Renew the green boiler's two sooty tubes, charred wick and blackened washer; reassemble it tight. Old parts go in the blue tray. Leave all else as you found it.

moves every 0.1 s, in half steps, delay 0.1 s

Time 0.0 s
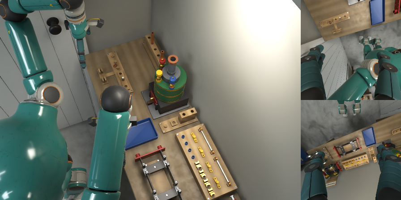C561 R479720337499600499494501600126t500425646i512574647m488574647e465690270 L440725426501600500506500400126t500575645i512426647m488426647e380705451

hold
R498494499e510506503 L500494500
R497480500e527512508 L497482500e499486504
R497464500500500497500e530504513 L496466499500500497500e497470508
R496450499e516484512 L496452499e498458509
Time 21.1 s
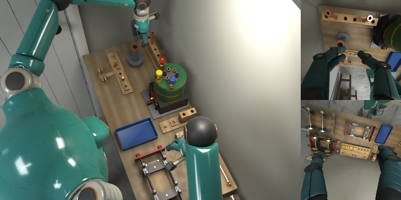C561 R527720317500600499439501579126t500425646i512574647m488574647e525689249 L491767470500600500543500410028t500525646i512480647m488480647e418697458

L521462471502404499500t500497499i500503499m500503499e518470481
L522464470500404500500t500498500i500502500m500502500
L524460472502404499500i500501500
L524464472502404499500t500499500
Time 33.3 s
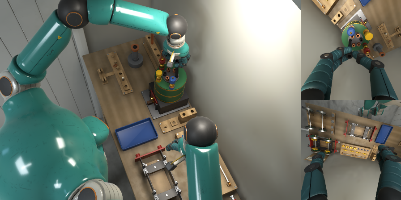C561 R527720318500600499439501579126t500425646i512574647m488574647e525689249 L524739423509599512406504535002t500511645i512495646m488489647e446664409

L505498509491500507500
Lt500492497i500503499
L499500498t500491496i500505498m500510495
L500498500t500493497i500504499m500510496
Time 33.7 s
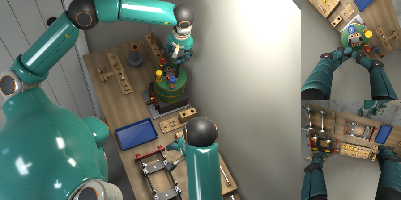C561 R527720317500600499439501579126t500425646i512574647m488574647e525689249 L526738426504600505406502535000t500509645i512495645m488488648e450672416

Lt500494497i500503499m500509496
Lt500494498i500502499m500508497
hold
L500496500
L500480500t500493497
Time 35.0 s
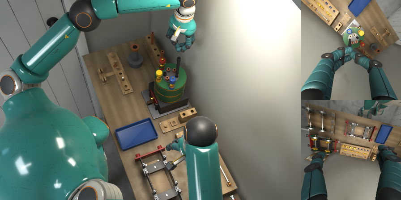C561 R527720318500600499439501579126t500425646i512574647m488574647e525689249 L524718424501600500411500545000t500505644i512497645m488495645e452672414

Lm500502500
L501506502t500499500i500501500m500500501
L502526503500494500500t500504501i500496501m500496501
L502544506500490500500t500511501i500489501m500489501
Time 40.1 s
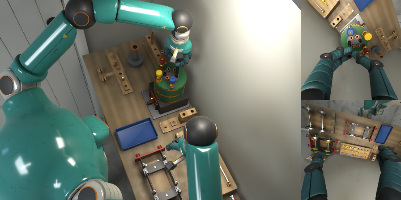C561 R527720318500600499439501579126t500425646i512574647m488574647e525689249 L525739424502600505406500535001t500509645i512494646m488489647e451672415

Le505510509
hold
hold
hold
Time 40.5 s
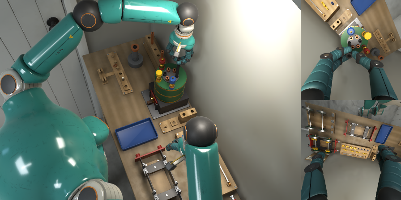C561 R527720318500600499439501579126t500425646i512574647m488574647e525689249 L526739425499600500406499535001t500510645i512494646m488489647e453676417

hold
L491496489509500493500
L483500478520500487500
L478500472523500484500t500490495i500503499m500513495
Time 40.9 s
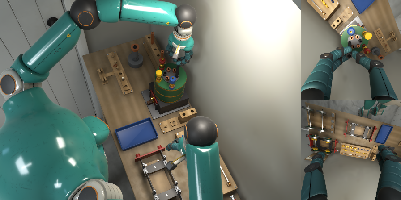C561 R527720318500600499439501579126t500425646i512574647m488574647e525689249 L525739424503600505406501535001t500510645i512494646m488489647e451674417

L480502470522500483500
L481504472522500483500
L482502476519500485500e473454445
L499492498500500500500e501492479
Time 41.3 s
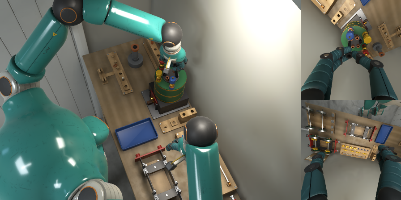C561 R527720318500600499439501579126t500425646i512574647m488574647e525689249 L521740418515596522407506535001t500509645i512494646m488489647e443662410

L517482522481500515500
L525484536470500523500
L525486536469500522500
L517488522478500514500e540564535
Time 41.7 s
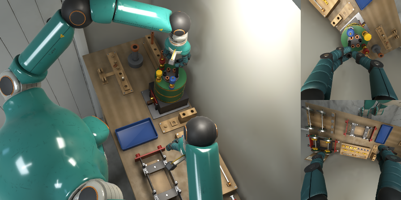C561 R527720318500600499439501579126t500425646i512574647m488574647e525690249 L524738422506599511406502535001t500509645i512493646m488489648e447667412

L507490509491500507500
L501492504497500502500
hold
hold
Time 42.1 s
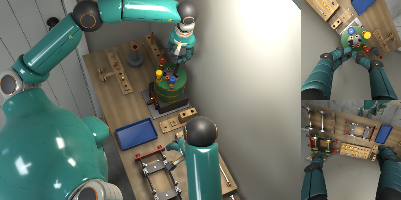C561 R526720317500600499439501579126t500425646i512574647m488574647e525689249 L526736425499600501406499535000t500509645i512493646m488489648e453676417

hold
L500500500
hold
L499496498t500492496m500512494
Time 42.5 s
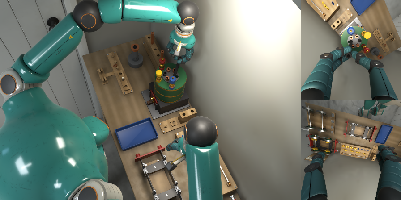C561 R527720318500600499439501579126t500425646i512574647m488574647e525689249 L526737425499600500406499535000t500509645i512493646m488489648e453676417

L500482500t500493497i500503499
L500462500500502500500i500502499m500511495
L500444500500506500500
L499430498499510498500t500494497
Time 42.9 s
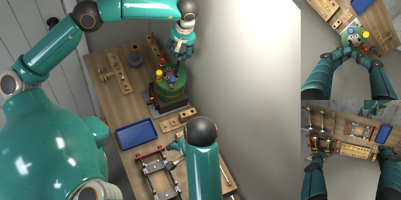C561 R527720318500600499439501579126t500425646i512574647m488574647e525689249 L526731425499600501407499536001t500509645i512493646m488489647e453675416

L497428492499514498500
L492436486500516500500t500494498i500501500
L480462470500518500500
L465486451500522500500
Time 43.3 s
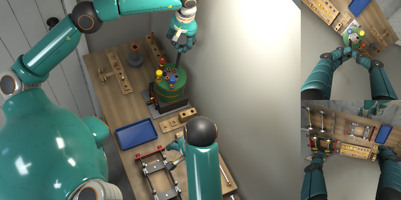C561 R527720318500600499439501579126t500425646i512574647m488574647e525689249 L525717423500600500411500546001t500510645i512493646m488490647e453673413

L447502432500528500500
L438510416500532500500
L433516410498536501500
L432522409497538502500
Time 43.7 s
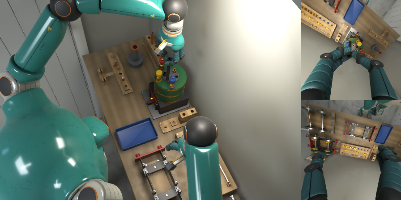C561 R526720318500600499439501579126t500425646i512574647m488574647e525689249 L515718410500600501421500562001t500510645i512493647m488489647e441661414

L434542417496536508500
L439564431494534512500
L448588452492530516500
L457602470490526520500e527524512
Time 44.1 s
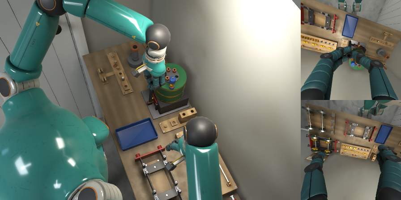C561 R526720317500600499439501579126t500425646i512574647m488574647e525689249 L499730390494600499444498583001t500510645i512493647m488489647e433656414

L461610482490524523500
L463612485490522523500
L465612487489520521500
L466608486489520521500
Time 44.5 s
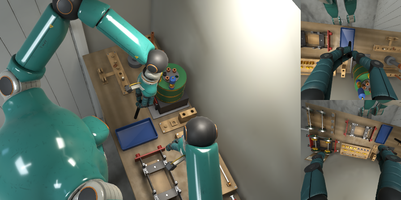C561 R527720317500600499439501579126t500425646i512574647m488574647e525689249 L490754386477597494460496591001t500510645i512493647m488490647e441664417

L470594488489518519500
L474582490489516516500
L479562493493512511500
L486544495495508506500
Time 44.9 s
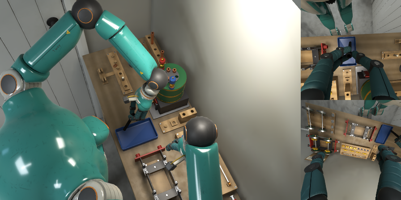C561 R527720317500600499439501579126t500425646i512574647m488574647e525689249 L483774384463592491472499596001t500510645i512493647m488490647e452677420

L493522498
L497506500498500501500
hold
hold
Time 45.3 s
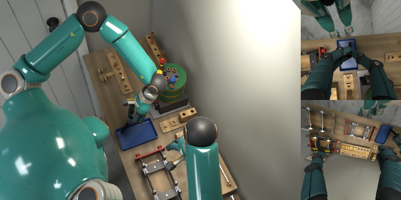C561 R527720317500600499439501579126t500425646i512574647m488574647e525689249 L482778383461591490475500597001t500510645i512493647m488490647e454681421

hold
L497514500
L492528499
L492532499
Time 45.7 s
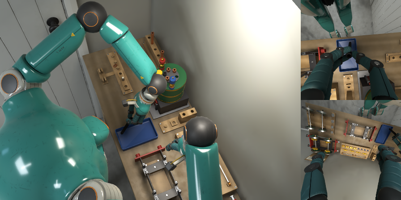C561 R527720317500600499439501579126t500425646i512574647m488574647e525689249 L481780383461591490475500597001t500510645i512493647m488490647e454681421

L497530500
L500528500
L502524499
L500514500
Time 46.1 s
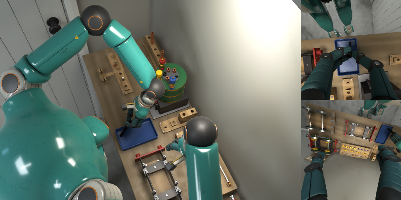C561 R527720317500600499439501579126t500425646i512574647m488574647e525689249 L480787383461591490475500597001t500510645i512493647m488490647e457685421

L504508502t500496498m500508496
L521514507499500508500t500499499i500501500m500503499
L539524511497500515500t500501500i500499500m500499500
L547534512495500519500t500501500i500497500m500498500
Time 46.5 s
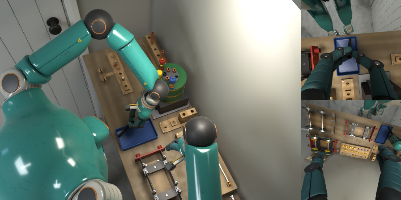C561 R526720317500600499439501579126t500425646i512574647m488574647e525689249 L484789384457590489474500597002t500511645i512494646m488489647e459689421

L548542513495500519500
L541548511495500516500
L536550510497500512500i500498501m500502499
L529552508499500508500i500498501
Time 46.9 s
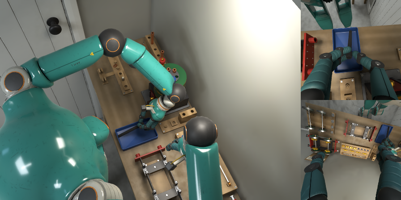C561 R527720318500600499439501579126t500425646i512574647m488574647e525689249 L493799387445582485474500597005t500511645i512493646m488485648e467707417

L521552504i500497502m500503499
L514544502m500504499
L508534504i500498501m500505499
L504518502
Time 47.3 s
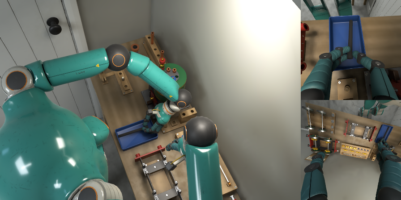C561 R527720317500600499439501579126t500425646i512574647m488574647e525689249 L498809388443581485474500597007t500512645i512491647m488486648e471721413

Lt500503499i500497499m500500498
Lt500509500i500490500m500495498
L500500500t500510500i500491500m500494498
Lt500506500
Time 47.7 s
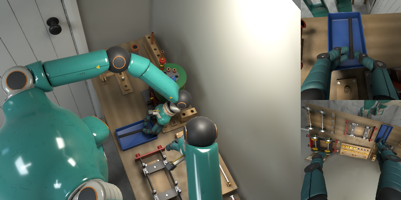C561 R527720317500600499439501579126t500425646i512574647m488574647e525689249 L498810388443581485474500597016t500518645i512485647m488484646e471723412

Lt500501500m500498501
hold
hold
Lt500499500
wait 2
L498470501505500484500
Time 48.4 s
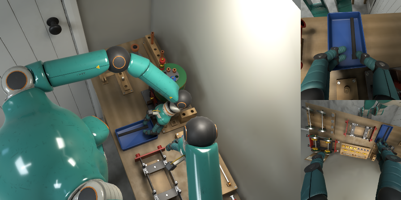C561 R527720317500600499439501579126t500425646i512574647m488574647e525689249 L498810388443581485474500597022t500520645i512481647m488481647e471723412

L496436501510500467500
L496408501511498456500
L493398501513496452500t500499500i500502500m500502500
L500384510515486458500t500498499i500503499m500502499
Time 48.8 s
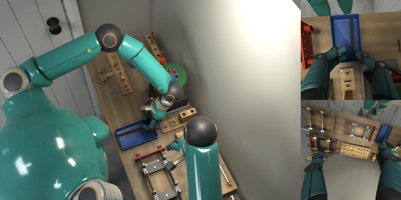C561 R527720317500600499439501579126t500425646i512574647m488574647e525689249 L498796388466594491473499596022t500520645i512481647m488481647e465701418

L509380521512474470500t500499500i500502500m500501500
L517378532511466479500t500499500i500502500m500502500
L521380537511462484500t500496499i500503499m500504499
L523382543503458488500t500501500i500501500m500501500
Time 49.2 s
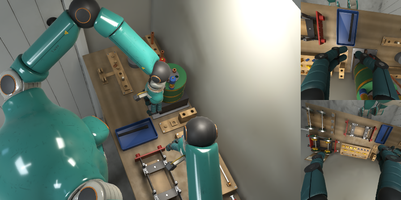C561 R527720318500600499439501579126t500425646i512574647m488574647e525689249 L500769393490599497454498589018t500519645i512484647m488483647e450674419

L525388552496456488500t500498499i500502499m500502499
L530414575475452491500t500500501i500499501m500499501
L537448600451450495500
L537484610439456499500
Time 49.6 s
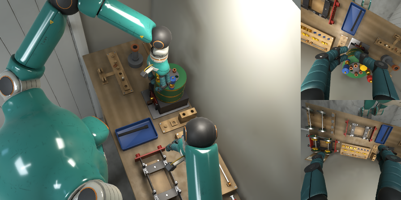C561 R526720317500600499439501579126t500425646i512574647m488574647e525689249 L507748406500599483426512567016t500517645i512485647m488484646e438666425

L532506604437464503500
L523514578446474506500
L514512555461482505500
L509506528478490502500
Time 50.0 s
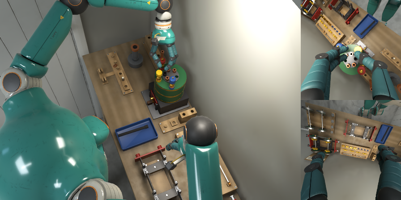C561 R527720318500600499439501579126t500425646i512574647m488574647e525689249 L513747425506585447413531539016t500517646i512484647m488484647e437685443

L503504510
L501500502
L500500500500500500500
hold
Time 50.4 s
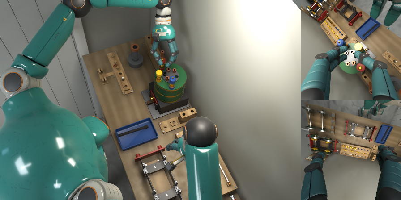C561 R526720317500600499439501579126t500425646i512574647m488574647e525689249 L514748428508579439411534532016t500517646i512484647m488484647e438691445

hold
hold
L502520499
L503540500
